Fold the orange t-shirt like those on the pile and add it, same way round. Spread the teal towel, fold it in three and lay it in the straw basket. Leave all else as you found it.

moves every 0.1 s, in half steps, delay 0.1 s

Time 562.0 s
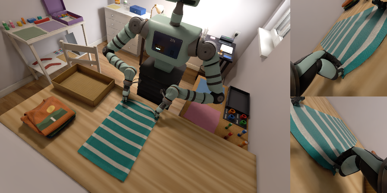C548 R489693410499600496472496404000t515535602i519548604m503549603e446649490 L546693381497600497562504579001t514464602i517451604m504452603e636650396

R498502497i498486494m500494498 Lt502482492
R496502495t501519491 L498502497i499514494m500505498
L498502497t501481491i498515494m500506498
Ri499485494m501494498
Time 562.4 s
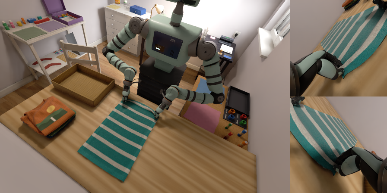C548 R489693409499600496472496404000t514536602i517548604m503548603e446649489 L545693381497600497562504579000t514464602i518451604m503453603e635650396

hold
Lt502481491
hold
R497502500t503520491 L500502497
R498494497503500500500 L499494496502500499500i500516493m501506497
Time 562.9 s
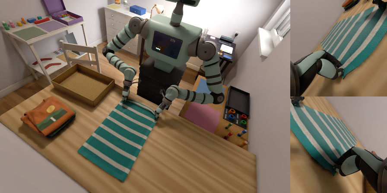C548 R489693409499600496472496404000t513536602i514548604m503547604e446649489 L545693381497600497562504578000t514464602i516451605m503454604e635650396

R497484492504500499500i502485493 L497484492503500498500
R495472486506500498500t503520490i502484493m500493497 L490472487506500495500t502480490
R494462482508500497500e489484470 L488462484506500495500
R491460479508500497500e489480466 L488460481506500495500
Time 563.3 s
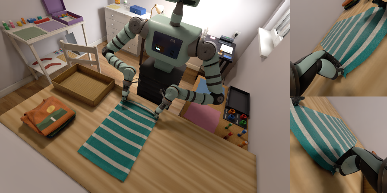C548 R488690407500600499472499404000t513536603i513548605m503548604e446648487 L544690379499600500562500578000t513464602i515451605m504454603e634649394

R487462477507500499500e489480466 L488462479506500495500
R486464475507500499500i503483493 L486464475506500495500
R485466474508500497500 L486466473506500495500
R485468471508500497500 L485468471505500494500
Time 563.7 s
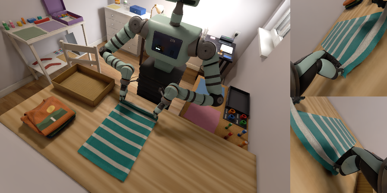C548 R485682402501600505472505404000t513536603i514548605m502547604e443644479 L541682374503600505562494578000t513464602i515451605m504454603e628646388

R484468469510500497500t503521490 L485468471507500492500
R484468469510500497500 L484468469508500494500
R484466469510500497500 L483468468508498494500
R484470469510500497500 L481470469509500493500
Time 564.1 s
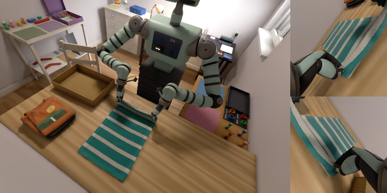C548 R481675394504599514473514405000t513536603i515548605m503547604e441637469 L537675366509599511561486578000t513464602i515451605m504454603e620641379

R483474468510500497500m501493497 L481474469509500493500
R481482466510500497500i502482492 L483482468508500494500
R481490466510500497500 L483488465508500494500
R483496465510500497500t503521489 L481496466509500493500
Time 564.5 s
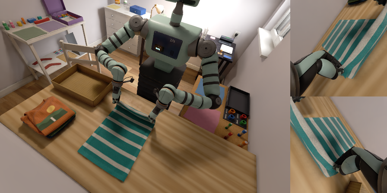C548 R478671388506598521473522406000t513536603i515548605m503547604e441633463 L534671359514597517560478577000t513464602i515451605m504454603e615637375

R482502464510500497500 L480502465509500493500
R482508464512500499500 L480508465509500493500
R479510463512500499500 L482512464508500494500
R480512465510500497500 L482514464508500494500t503480490
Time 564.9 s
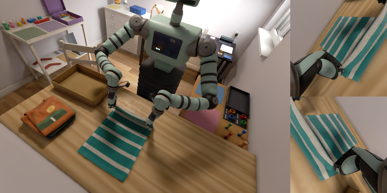C548 R473672379509594532474533409000t513536603i514548605m503547604e445630453 L529672350520594526558467574000t513464602i515451604m504454603e605633372

R483516465510500497500 L480514465509500493500
R483518468510500497500 L481516469508500494500
R482518471508500497500 L484520469505500494500
R485520471506500498500 L485522471504500495500
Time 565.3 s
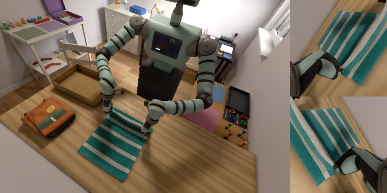C548 R469676371512591540475542413000t513536603i514548605m503546604e450628445 L524676342525591533556458571000t513464602i515451604m504454603e595631371

R486524473504500499500 L486524475503500498500
R488524479503500500500 L488524479503500498500
R491522482503500500500 L491522482503500498500
R493518488503500500500 L493516488
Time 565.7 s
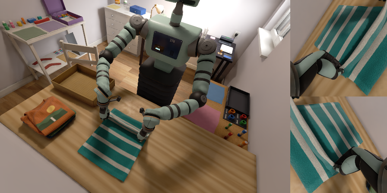C548 R465682365513589544476546414000t513536603i514548605m503546604e456627439 L521682336528589536555454570000t513465602i515451604m504454603e586630372

R495510494 L497510492500500500500
R499502498 L499504498
hold
hold
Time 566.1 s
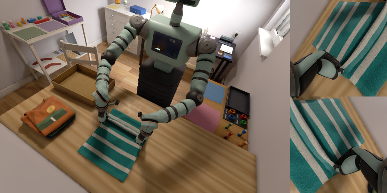C548 R464685363513588545476547415000t513536603i514548605m503546604e458627437 L520685334529588537555453569000t513465602i515451604m504455603e584630372

L501496502
hold
Rt502519490i503484493 Lt503482491i501515494m500505498
Rt501509496i503490496m501498499 L501496502t501491497i502508498m500501500
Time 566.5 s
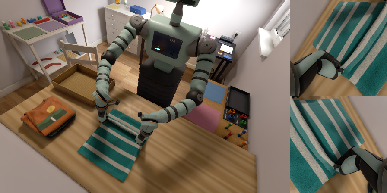C548 R464684363513589545476546415000t513536603i514548605m503546604e458627437 L520685334529588537555453569000t513465602i515451604m504455603e584629372

R501496502t499497501i502500500m501502501 Lt500503501i502501500m500497501
Rt497493501i499503500m501504501 Lt500507502i502499501m500495502
Rt497492501i499503500m500505501 Lt499507501i501499500m500495501
Rt498493501m500504501 Lt499506501i501499500m500497501
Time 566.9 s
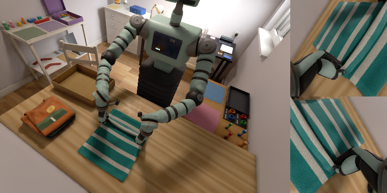C548 R464684363513589545476546415005t514532604i518549605m504549605e458627437 L520685334529588537555453569005t513469604i517450605m503451605e584629372

Rt499493500i500505500m500505500 Lt500507500i500495500m500495500
R500496503t500495500i500505500m500504500 L501496502i500495500
Lt500503500m500496500
R501496502
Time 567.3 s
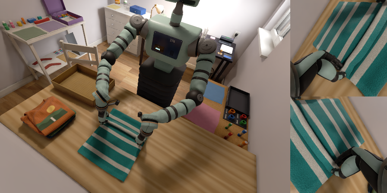C548 R464684363513589545476546415017t512524604i518554605m504554605e458627437 L520684334529588537555453569017t513476604i518446605m503446605e584629372

Rt500495500i500505500m500505500 Lt500505500i500495500m500495500
R501496502m500505500 L501496502i500495500m500495500
hold
hold
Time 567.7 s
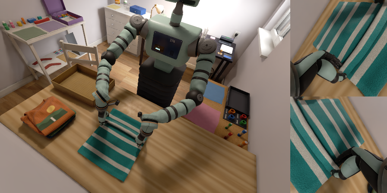C548 R464684362513589545476546415027t512520604i518559605m504559605e458626437 L520684334529588537555453569027t513480604i518441605m503441605e584629372

R500496503t500495500i500505500m500505500 L500496503t500505500i500495500m500496500
Rt500495500m500505500 Lt500505500i500495500m500495500
Ri500504500 L501496502
hold
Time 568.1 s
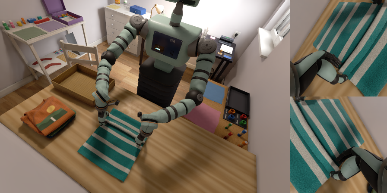C548 R464684362513589545476546415035t512516604i518563605m503563605e458626437 L520684334529588537555453569035t513484604i518437605m503437605e584629372

hold
hold
R501496502t500495500i500505500m500505500 Lt500505500i500495500m500495500
L501496502
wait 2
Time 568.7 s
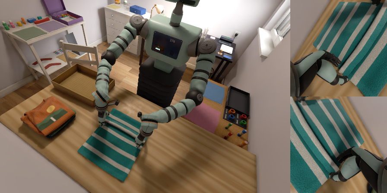C548 R464684362513589545476546415043t512512604i518567605m503568605e459626436 L520684334529588537555453569044t512488604i518432605m503432605e584629372

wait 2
R500496503t501495500i500505500m500505500 Lt500505500i500495500m500495500
L501496502
R501496502
R501496502
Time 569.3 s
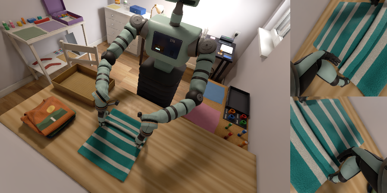C548 R464684362513589545476546415053t513507604i518572605m503572605e459626436 L520684334529588537555453569053t512493604i518428605m503427605e584629372

hold
hold
Rt500495500i500504500m500504500 L500496503t500505500i500496500m500496500
Ri500505500m500505500 Li500495500
R501496502t500495500 Lm500496500
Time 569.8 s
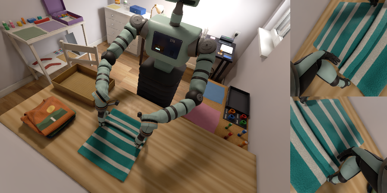C548 R464684362513589545476546415059t513503604i518576605m503576605e459626436 L520684334529588537555453569060t512497604i518424605m503424605e583629372

L501496502
hold
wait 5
R501496504 L501496504
hold
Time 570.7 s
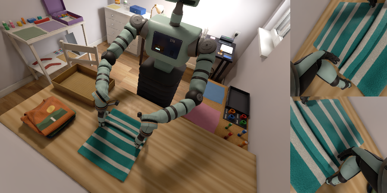C548 R464684362513589545476546415066t513500604i518578605m503579605e459626436 L520684333529588537555453569065t512499604i518421605m503421605e583629372

L502496503
hold
R501496504
R500496503 L501496502
R495494494498500501500 L498494494498500501500
R492492486496500501500 L492492486495500504500
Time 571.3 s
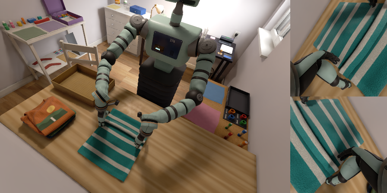C548 R464684362513589544476546415066t513500604i518578605m503579605e458626436 L520684333529589537555453569065t512499604i518421605m503421605e584629372

R488488479491500502500 L487488477492500506500
R488484474488500504500t500502500i500499500 L486482475491500507500t500499500i500502500m500502500
R490480480484500505500m500498500 L490478480487500510500
R493474488481500505500t500504500i500497500m500497500 L493476485484500512500t500496500i500503500m500503500
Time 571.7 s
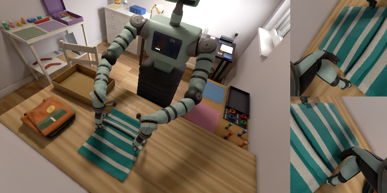C548 R461682356511592538475540412065t513501604i518578605m503579605e460624434 L516682328524592531557460572064t512499604i518422605m503422605e581627372

R495470494479500506500t500505500m500499500 L497470492483500514500t501495500m500501500
R495466496478500507500t500512500i500493500m500497500 L499466496481500515500t501488501i500507501m500503500
R497464500479500506500t500504500i500495500m500495500 L499466498483500514500t500496500i500505500m500505500
R501468502482500504500t500503500i500495500 L501468502486500511500t500497500i500505500
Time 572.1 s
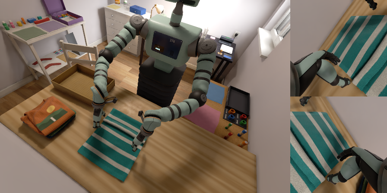C548 R459675354506597523473523407053t513508604i518573605m503576605e454625439 L515676325514597518560477576053t513492605i518427606m503425605e588628370

R501474502487500503500m500495500 L501472502489500509500t500499500i500500499m500501500
R501480502490500503500t500505500i500497500m500499500 L501480502492500506500t500492500i500504500m500502500
R501488502t499500500i500499500m500498500 L501488502t500501500i500501500m500502500
R500494503t500499500 Lt500502500
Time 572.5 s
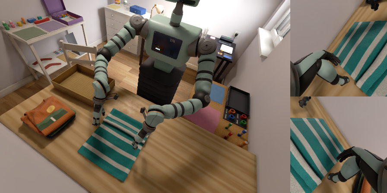C548 R459671353504599513473514405047t513511604i518569605m503571605e450626443 L515671325509599511561486578045t513488605i518431605m503428605e593629370

Li500499500
hold
R504498505t500498500i500501500m500501500 L501498504t500502500i500498500
R515498509494502502500t500499500 L501498517495498504500
R528498516486502505500t500497500i500503500m500502500 L499500531489498509500t500503500i500497500m500498500
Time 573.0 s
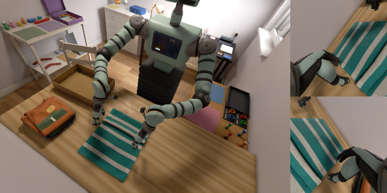C548 R460671353504599513472513405049t513509604i518570605m503570605e450626444 L515671325508599510561487578049t513491605i518430605m503430605e594630370

R538504523481502508500t500498500 L497504545481498512500t500502500i500498500
R546510527475504507500t500498500m500502500 L496508554478496514500t500503500i500498500m500497500
R546514527473504508500t500498500i500502500m500502500 L495514552478496517500i500498500
R543520522473504508500t500498500i500502500m500502500 L494520545478496517500t500503500i500498500m500497500
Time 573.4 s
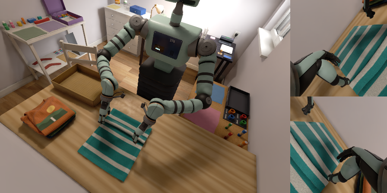C548 R468673358498600496470496405053t513507604i518572605m503572605e449635452 L514673334498600496560504580054t513494605i518428605m503428605e601638375

R535526519472504509500t500497500i500503500m500503500 L495526536478496517500i500497500m500497500
R527528515472504509500i500502500m500502500 L498528530476496518500t500503500
R520530512473502508500t500496500i500503500m500503500 L500530523476496518500t500503500i500497500m500497500
R515530509473502508500t500498500i500502500 L501532517478498514500
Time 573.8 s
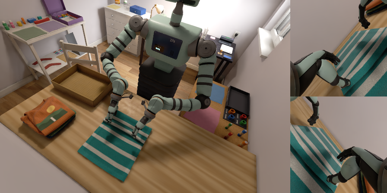C548 R475679360491597475468474409058t513504604i518575605m503575605e452645460 L512679341485596478555526579059t512497605i518425605m503425605e606647383

R509532505482502506500t500498500i500502500m500502500 L500530510485498509500
R502530503492502503500 L500528503492500506500e502510509
R497524500 L500524500497500502500e498502501
R499518498 L500518497
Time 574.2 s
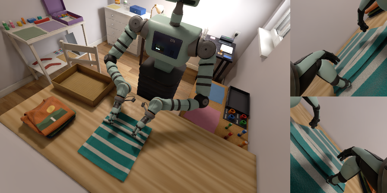C548 R476685361487593465468463413062t513502604i518577605m503577605e455649463 L512685343479593470552537577063t512498605i518423605m503423605e607650386

R500508500 L500508500
hold
hold
hold
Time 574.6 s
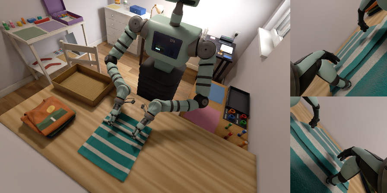C548 R476688361487593465468463413062t513502604i518577605m503577605e456649463 L512688342479593469552537577063t512498605i518423605m503423605e607651387

Rt500499500
hold
R500496500 L500498500
R500496500
R500498500 L500496500
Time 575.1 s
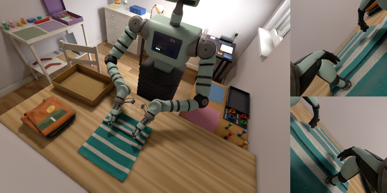C548 R476688360487593465468463413063t513501604i518577605m503577605e456649463 L512688342479593469552537577063t512498605i518423605m503423605e607651387

hold
Lt501501500
L501498502
R500496500 L500498500
R498496494 L496498495
R493498488t500500501 L493498488t500500499
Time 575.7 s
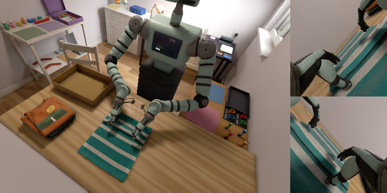C548 R476688360487593465468463413063t513501604i518577605m503577605e456649463 L512688342479593469552537577064t513499605i518423605m503423605e606651386

R489498483e496488482 L491496482
R490498480e495486481 L490496480
R488496479 L490498480
R488496479t501501500 L490498480
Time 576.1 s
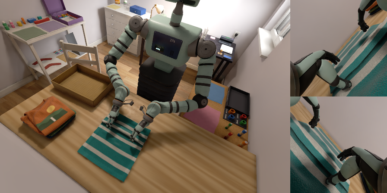C548 R474688356487593465468463413064t512500605i518577605m503577605e456647459 L510688338479593469552537577064t513499604i518423605m503423605e604649385

R490496480t501502499 L488496479t499499501
R488498481 L490496480
R488498479 L490496480
R490496480 L488496479
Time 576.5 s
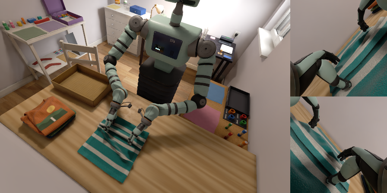C548 R471688351487593465468463413062t513502604i518577605m503577605e457644454 L507688332479593469552537577064t513499604i518423605m503423605e599647382

R490496480 L488496479t500499500
R490496480t499500500 L490496480
R490496480 L490496480
R488494479 L490494480
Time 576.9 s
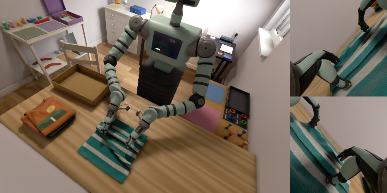C548 R468688346487593466468463413062t513502604i518577605m503577605e458642450 L504688327479593469552537577063t513498605i518423605m503423605e595645381

R487496480 L490496480e479482489
R490494480 L488496479
R490494480 L488494479
R490492480 L490492480
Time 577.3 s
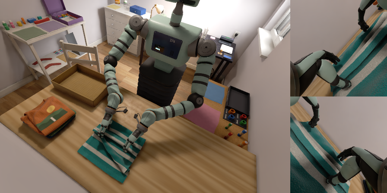C548 R465688341487593465468463413063t513502604i518577605m503577605e459639446 L501688322479593469552537577063t513498605i518423605m503423605e591641379

R491490485 L492490483
R493486488 L493486488
R494482489 L493482491
R494478489e497482487 L494478489
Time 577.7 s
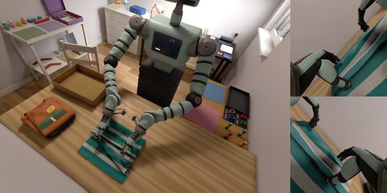C548 R463686337487593465468463413063t513502604i518577605m503577605e460637444 L499686318479593469552537577063t513498605i518423605m503423605e588639378

R495474491e495480486 L495476491
R495474494 L498474494
R496472495 L498472497
R499476498 L499476498
